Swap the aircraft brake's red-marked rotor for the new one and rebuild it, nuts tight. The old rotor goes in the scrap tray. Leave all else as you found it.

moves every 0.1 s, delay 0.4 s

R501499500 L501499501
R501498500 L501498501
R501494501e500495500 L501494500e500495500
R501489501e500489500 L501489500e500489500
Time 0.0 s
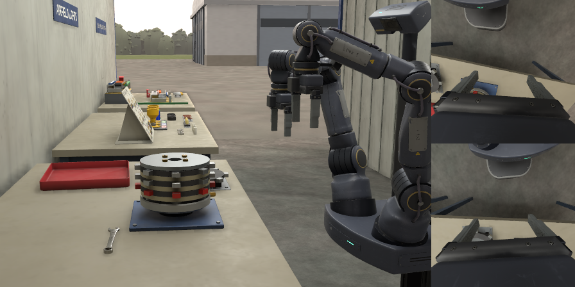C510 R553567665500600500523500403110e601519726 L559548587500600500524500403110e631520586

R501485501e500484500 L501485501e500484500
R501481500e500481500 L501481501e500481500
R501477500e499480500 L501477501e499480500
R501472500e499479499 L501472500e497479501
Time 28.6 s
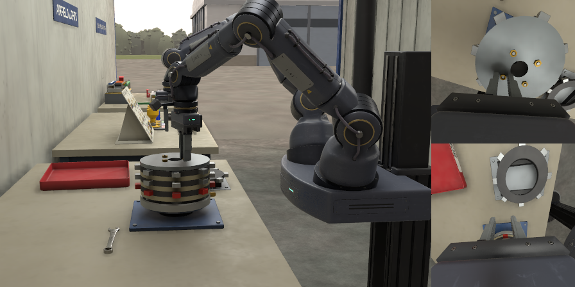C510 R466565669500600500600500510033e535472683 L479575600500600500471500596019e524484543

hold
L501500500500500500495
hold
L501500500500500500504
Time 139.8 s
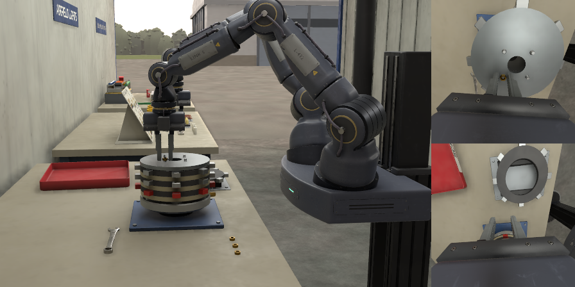C510 R466565669500600499600500510033e535472683 L465575598500600500600500495019e534481585

L501499499500557500500
L501499499500558500500
L502500499500558500500
L501500499500558500500
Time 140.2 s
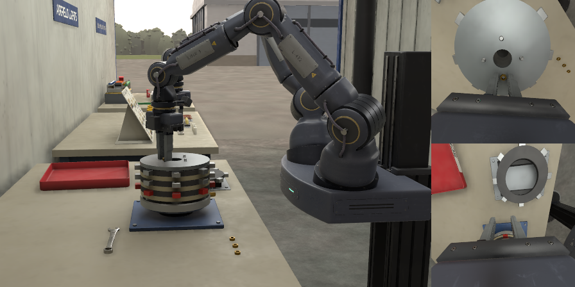C510 R466565669500600499600500510033e535472683 L465575598500600500560500420019e532479577

L501499499500558500500
L501499499501558500500
L502499499501557500500
L501500499500556500500
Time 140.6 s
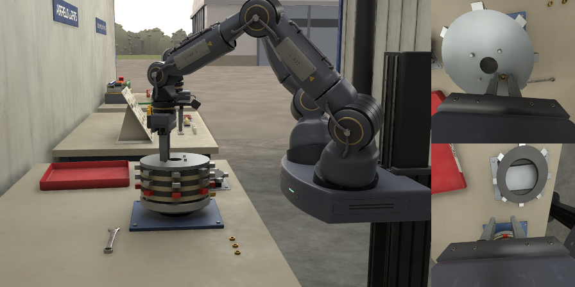C510 R466565669500600499600500510033e535472683 L465575598500600500477500403019e529480569

L501500500500556500500
L501500500500557500500
L501499499500557501500
L501499499500557501500
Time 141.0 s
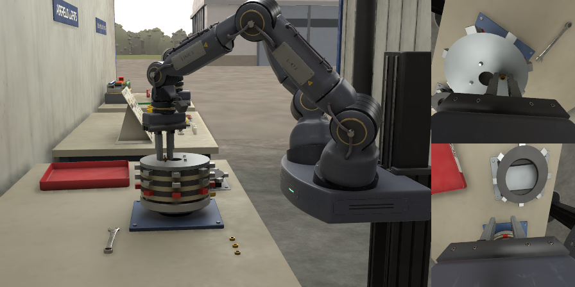C510 R466565669500600499600500510033e535472683 L465574598500600500411500455019e526481561

L502499499500557500500
L502499499500558500500
L501499500500557500500e494507491
L501500500500552500490
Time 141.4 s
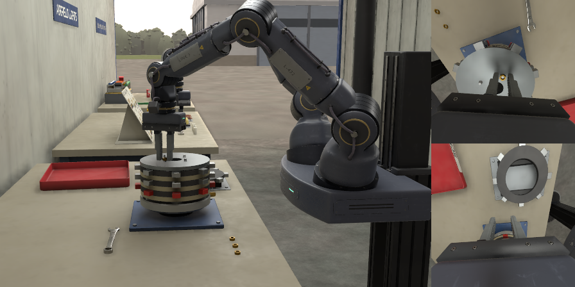C510 R466565669500600499600500510033e535472683 L465574598500600500408500539019e523484555

L501500500500534500500
hold
L501499499
L501499500501500500495
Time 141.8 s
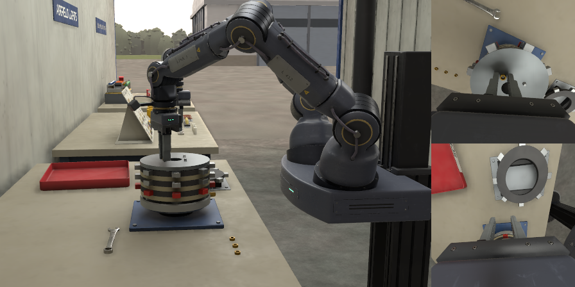C510 R466565669500600500600500510033e535472683 L465574598500600500471500596019e520487550

hold
L501499500500496500500
L501499500500475500504
L501499500500454500500
